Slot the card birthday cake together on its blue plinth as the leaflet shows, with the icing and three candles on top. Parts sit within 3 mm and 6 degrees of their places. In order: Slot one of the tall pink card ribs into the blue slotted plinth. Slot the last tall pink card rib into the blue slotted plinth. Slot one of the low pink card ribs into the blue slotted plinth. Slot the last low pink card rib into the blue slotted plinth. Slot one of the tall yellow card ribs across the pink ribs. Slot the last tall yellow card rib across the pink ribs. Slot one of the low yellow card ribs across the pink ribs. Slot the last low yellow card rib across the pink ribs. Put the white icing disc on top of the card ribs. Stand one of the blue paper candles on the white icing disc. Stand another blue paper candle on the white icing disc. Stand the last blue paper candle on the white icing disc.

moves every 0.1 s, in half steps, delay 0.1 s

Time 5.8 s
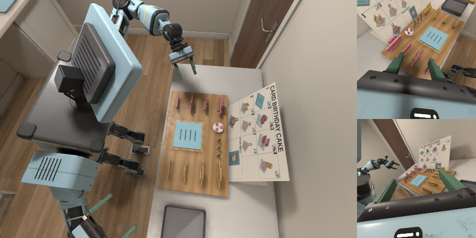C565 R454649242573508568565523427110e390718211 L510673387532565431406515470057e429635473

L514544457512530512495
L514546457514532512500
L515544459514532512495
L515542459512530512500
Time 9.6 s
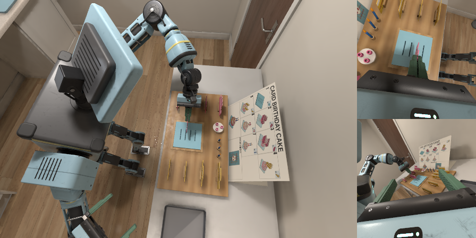C565 R454649242573508568565523427110e390718211 L506694332493579439401500511001e476623430

L488512449e530544480
L494512474e520540495
L497508488e512526497
L500504496e504510500
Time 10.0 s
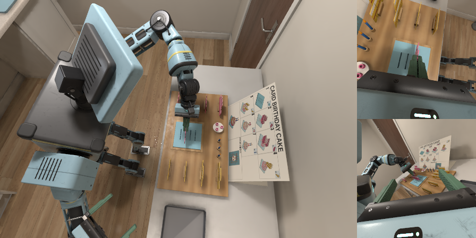C565 R454649242573508568565523427110e390718211 L504696324493579439401500511001e481630427

Le502504499
hold
hold
hold
hold
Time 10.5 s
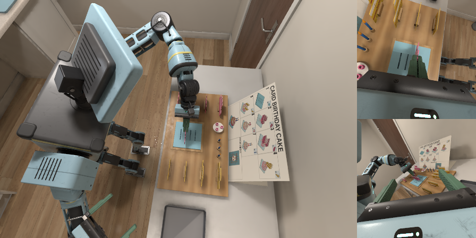C565 R454649242573508568565523427110e390718211 L504696324493579439401500511001e481631427

L500502500
L499506498
L499510498
L499512498
L500510500
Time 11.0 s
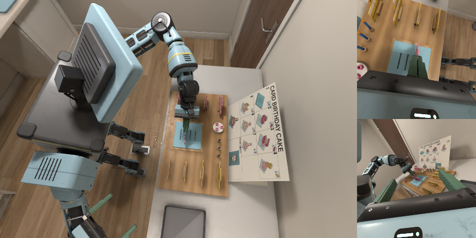C565 R454649242573508568565523427110e390718211 L504697324493579439401500511001e481631427

L500510500e503514505
L500510500e505518501
L500512500e503508501
L500510500
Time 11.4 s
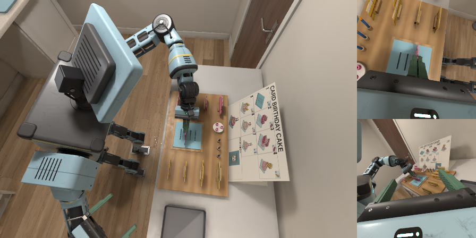C565 R454649242573508568565523427110e390718211 L504700324493579439401500512001e482634427

L500510500
L500508500
hold
hold
L500500500
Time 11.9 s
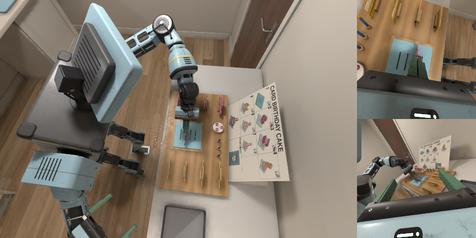C565 R454649242573508568565523427110e390718211 L504701324493579438401500511001e482634427

hold
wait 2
L500500500500500500512
hold
hold
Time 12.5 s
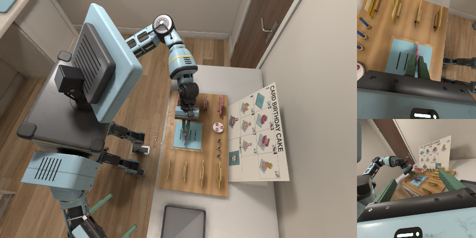C565 R454649242573508568565523427110e390718211 L504701324493578438401500512013e482634427

hold
L500492500
L500474500
L509460507
L530458524498500501500
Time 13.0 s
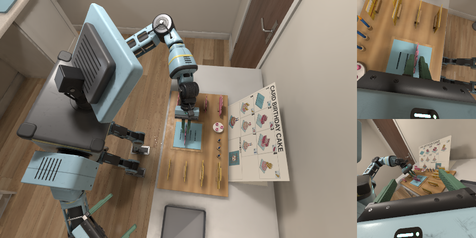C565 R454649242573508568565523427110e390718211 L504698324493578438401500511013e481632428

L553466543
L568484555
L576496562498500501507
L576502562497500502500
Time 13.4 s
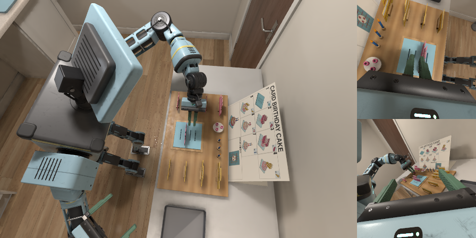C565 R454649242573508568565523427110e390718211 L514692332493578438401500511013e480635432

L577502563496500500507
L579502562
L579502562497500499508e509532499
L578500561
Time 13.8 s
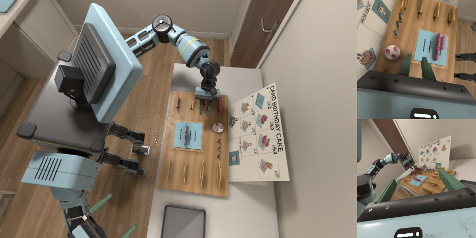C565 R454649242573508568565523427110e390718211 L531692346493576436401500511026e480641435

L576504562498500501506
L574502558498500501500
L565502550497500499503
L548500537
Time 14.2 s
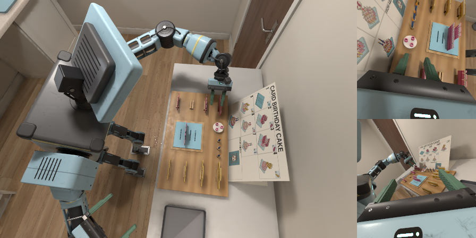C565 R454649242573508568565523427110e390718211 L547693359492575435401500512040e483646432

L530500524
L515500514
L508502505
hold
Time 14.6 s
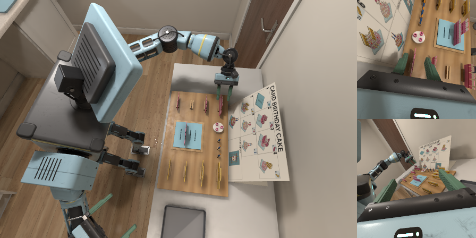C565 R454649242573508568565523427110e390718211 L554693365492575434401500512043e485648427

hold
hold
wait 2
L498516501498498501479
L499534503498498501470
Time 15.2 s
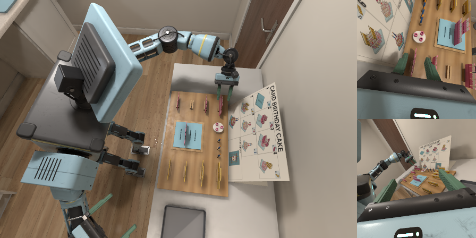C565 R454649242573508568565523427110e390718211 L554693366493575434401500512043e485649427

L499544503
L500540500
L499524498
hold
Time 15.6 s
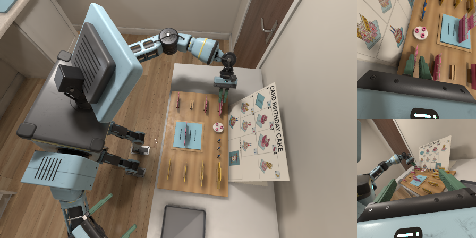C565 R454649242573508568565523427110e390718211 L554701366493574434401500511013e486652427

hold
L501500502500500500486
hold
hold
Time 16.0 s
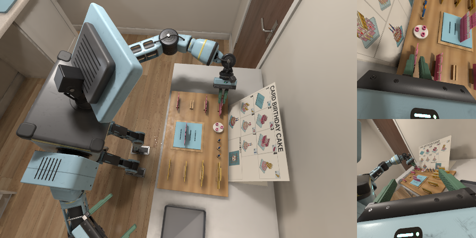C565 R454649242573508568565523427110e390718211 L554702366493574434401500511005e486653427

hold
L499496498
L498478497
L494456494
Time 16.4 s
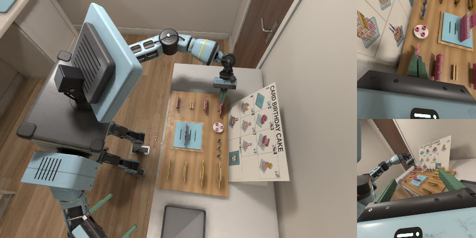C565 R454649242573508568565523427110e390718211 L554701366493574434401500511001e486652427

L476442479e491474517
L458442460
L441462444
L431480434
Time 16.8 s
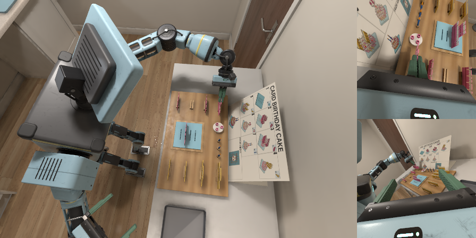C565 R454649242573508568565523427110e390718211 L550691361493574434401500511001e484647430

L425496433
L426496430
L426496430
L426496430500502500500e499482494
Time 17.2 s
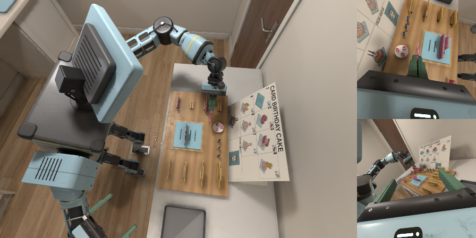C565 R454649242573508568565523427110e390718211 L534688346493574434401500511001e481641434

L426496430e502482487
L428500429e501476483
L433518435e506484478
L443536448
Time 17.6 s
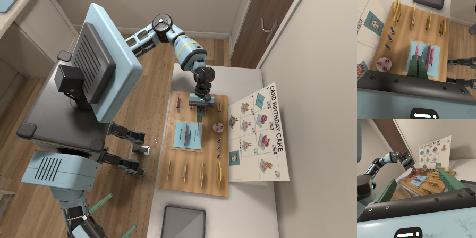C565 R454649242573508568565523427110e390718211 L519688331492574434401500512001e481636431

L465542469
L487536489
L496524498
L499512498
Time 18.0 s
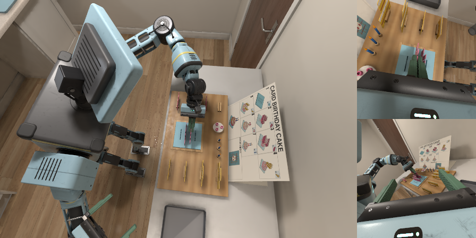C565 R454649242573508568565523427110e390718211 L511695323492574434401500512001e482637428

hold
hold
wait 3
L501502502
L502506503
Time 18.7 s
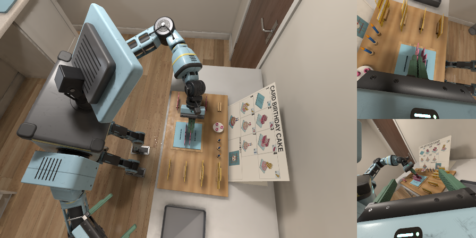C565 R454649242573508568565523427110e390718211 L510697323492574433401500512001e483637428

L504510502
L503512501
L500512500
L500510500
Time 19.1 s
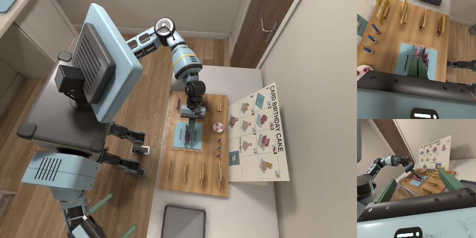C565 R454649242573508568565523427110e390718211 L511699324492574433401500512001e483638428

L500512500
L500512500
L500508500
L500506500
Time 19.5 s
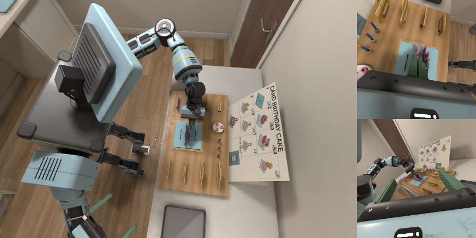C565 R454649242573508568565523427110e390718211 L511701324492574433401500512001e483639428

hold
hold
L500500500
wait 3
L500500500500500500512
hold
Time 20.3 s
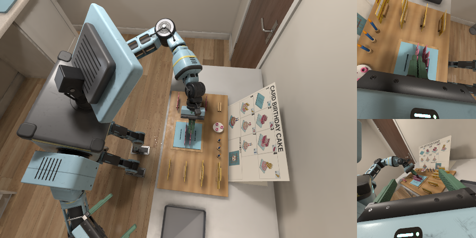C565 R454649242573508568565523427110e390718211 L511701324492574433401500512010e483639428

hold
hold
L500492500
L500472500
